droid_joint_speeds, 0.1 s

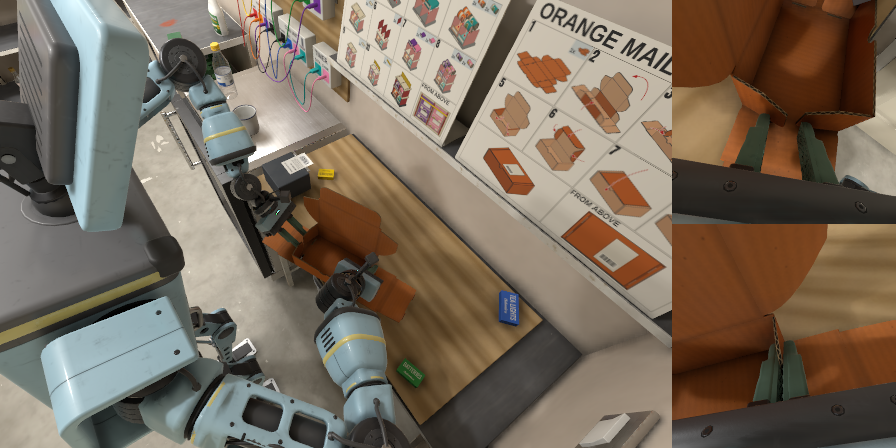R joints 85 60 -98 123 15 -50 77, 504 -219 921, 74 22 -64, 28 -96 1, 2. L joints 124 14 -140 120 1 -25 107, 403 -21 922, 30 -63 -71, -91 -41 -2, 30. Torso joints 480. Base. Camera 194 -477 1713, 34 45 -83, 79 -61 -1

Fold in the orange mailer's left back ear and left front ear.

[0.00, -0.01, 0.00, 0.00, 0.00, -0.01, 0.00, 1.00, -0.05, -0.33, 0.12, -0.20, 0.33, -0.20, 0.08, 0.73, 0.000, 0.000, 0.000, 0.00]
